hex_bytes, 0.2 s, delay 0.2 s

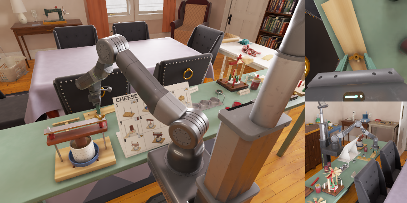R -337 705 934, 0 100 0, 26 0 -97, 48. Base. Camera 731, 1 56 83, 100 -1 0

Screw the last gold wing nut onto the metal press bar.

7FF7FF7A88067FF800AF5800800800
